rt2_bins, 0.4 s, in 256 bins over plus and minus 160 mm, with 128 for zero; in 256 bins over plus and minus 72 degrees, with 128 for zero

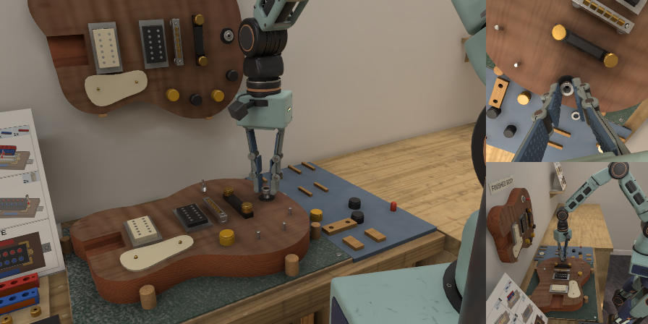R 498 155 89, 0 0 -100, 49 87 1, 21. Base. Camera -209 281 412, 93 -11 -36, -13 -99 -5

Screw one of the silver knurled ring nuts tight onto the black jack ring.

0 128 128 122 127 127 128 233 128 128 128
